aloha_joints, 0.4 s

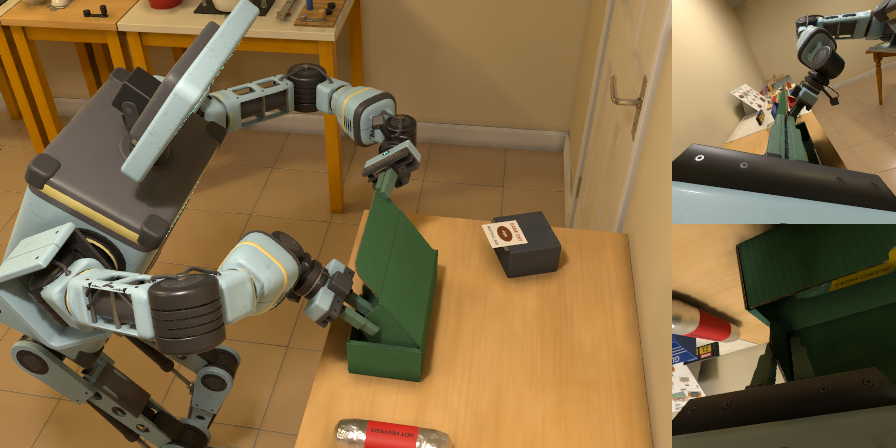R joints 148 27 -121 125 -135 75 116, 560 -111 128, 80 -3 -60, 7 100 4, 20. L joints 112 55 -82 96 -6 50 55, 539 125 237, -1 -100 1, -81 0 -58, 2. Torso joints 336. Base. Camera 754 -1033 1132, -20 75 -63, 97 22 -5
[1.954, 0.966, -1.425, 1.677, -0.099, 0.877, 0.962, 0.02, 2.584, 0.469, -2.108, 2.175, -2.363, 1.304, 2.029, 0.18, 0.336, 0.000, 0.000, 0.000]

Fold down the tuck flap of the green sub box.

[1.934, 0.978, -1.403, 1.704, -0.113, 0.867, 0.833, 0.00, 2.617, 0.500, -2.034, 2.246, -2.272, 1.369, 1.998, 0.18, 0.332, 0.000, 0.000, 0.000]
